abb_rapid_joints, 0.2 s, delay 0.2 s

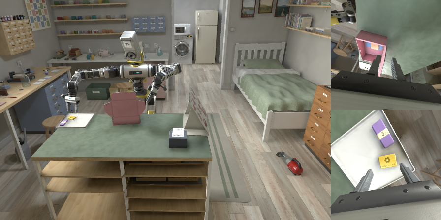R joints 77 84 -79 92 -98 76 -149, 435 -515 893, 23 -9 -97, -37 -93 0, 75. L joints 108 32 -105 64 -49 76 -57, 566 133 1021, 3 -50 -87, 99 10 -3, 30. Torso joints 358. Base. Camera 2217 257 1704, -91 0 -42, 2 100 -3
T_ROB_R: MoveAbsJ [77.5,84.0,-79.3,92.0,-98.4,76.1,-149.1], vmax, fine, tool0;
T_ROB_R: g_MoveTo 75.2;
T_ROB_L: MoveAbsJ [107.8,32.0,-105.1,63.6,-48.6,76.1,-56.7], vmax, fine, tool0;
T_ROB_L: g_MoveTo 29.8;
Set_torso [357.7];
Set_base [0.0,0.0,0.0];

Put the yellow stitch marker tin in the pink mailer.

T_ROB_R: MoveAbsJ [77.3,83.9,-79.2,90.7,-98.3,75.9,-149.8], vmax, fine, tool0;
Set_base [0.1,0.1,0.0];
